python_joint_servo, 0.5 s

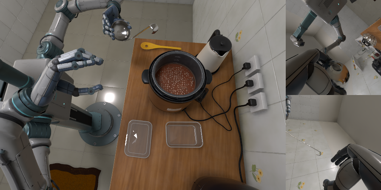R joints 114 60 131 119 56 69 160, 440 -106 1453, 94 8 -34, 16 77 62, 50, tips 15 15 122, 21 80 123, 4 80 123, -12 81 120, -28 82 106. L joints 106 85 93 105 31 -79 -144, 466 192 1278, 61 -78 13, 79 61 -6, 72, tips 16 -4 123, 22 -92 122, 4 -90 123, -12 -84 120, -27 -85 105. Torso joints 786. Camera 550 -272 1754, -1 33 -94, 100 -5 -2
right.servo_j([1.989, 1.052, 2.295, 2.080, 0.977, 1.207, 2.795])
right.gripper.move(0.050)
right.move_thumb(0.015, 0.015, 0.122)
right.move_index(0.021, 0.080, 0.123)
right.move_middle(0.004, 0.080, 0.123)
right.move_ring(-0.012, 0.081, 0.120)
right.move_little(-0.028, 0.082, 0.106)
left.servo_j([1.847, 1.487, 1.621, 1.829, 0.534, -1.387, -2.505])
left.gripper.move(0.072)
left.move_thumb(0.016, -0.004, 0.123)
left.move_index(0.022, -0.092, 0.122)
left.move_middle(0.004, -0.090, 0.123)
left.move_ring(-0.012, -0.084, 0.120)
left.move_little(-0.027, -0.085, 0.105)
torso.move(0.786)

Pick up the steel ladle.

right.servo_j([1.937, 1.074, 2.240, 2.088, 1.182, 0.770, 2.609])
right.move_index(0.021, 0.081, 0.123)
right.move_middle(0.004, 0.081, 0.123)
right.move_ring(-0.012, 0.080, 0.120)
right.move_little(-0.028, 0.082, 0.107)
left.servo_j([1.803, 1.273, 1.636, 1.706, 0.775, -1.618, -2.557])
left.gripper.move(0.057)
left.move_thumb(0.018, -0.046, 0.113)
left.move_index(0.020, -0.065, 0.122)
left.move_middle(0.005, -0.078, 0.122)
